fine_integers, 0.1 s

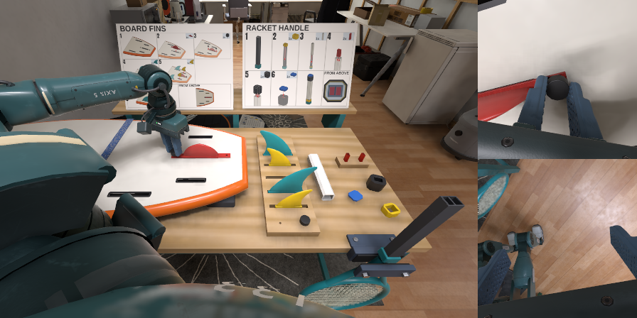R 424 -416 327, 0 0 -100, 0 -100 0, 110. L 341 503 97, 0 0 -100, -19 98 0, 23. Base. Head 39 43. Camera 94 52 502, 57 46 -68, 63 -78 0
42419,-41606,32686,-31413,-4,-1,11000,34068,50267,9677,2989,-31267,-30,2309,0,0,0,6823,7508

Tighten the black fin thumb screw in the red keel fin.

42434,-41615,32706,-31414,-5,1,11000,34002,50344,9577,-4488,-31099,-28,1207,-9,-12,1,6817,7507
